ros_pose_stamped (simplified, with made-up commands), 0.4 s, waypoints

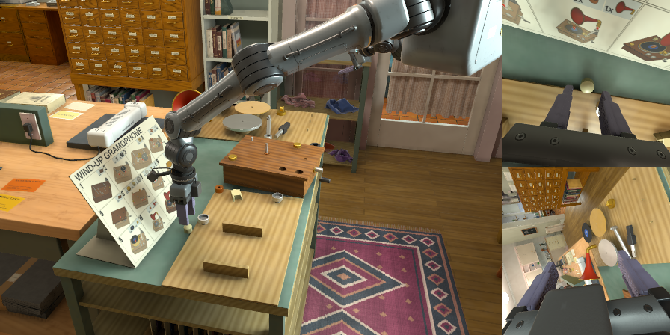R 505 -258 345, 88 -2 -47, -47 -7 -88, 94. L 460 559 58, 0 0 -100, 49 -87 0, 42. Base. Camera -389 1195 798, 60 -64 -49, -73 -68 -1
right_pose: {position: {x: 0.5053, y: -0.2581, z: 0.3450}, orientation: {x: -0.623, y: 0.590, z: -0.381, w: 0.345}}
right_gripper: {position: 0.0940}
left_pose: {position: {x: 0.4603, y: 0.5589, z: 0.0582}, orientation: {x: -0.968, y: -0.252, z: 0.000, w: 0.001}}
left_gripper: {position: 0.0415}
base: {forward: 0.0000, left: 0.0000, turn_left: 0.000}

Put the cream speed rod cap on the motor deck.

right_pose: {position: {x: 0.5054, y: -0.2582, z: 0.3451}, orientation: {x: -0.623, y: 0.590, z: -0.381, w: 0.345}}
left_pose: {position: {x: 0.4626, y: 0.5582, z: 0.0205}, orientation: {x: -0.968, y: -0.251, z: 0.000, w: 0.001}}
base: {forward: -0.0001, left: 0.0000, turn_left: 0.000}
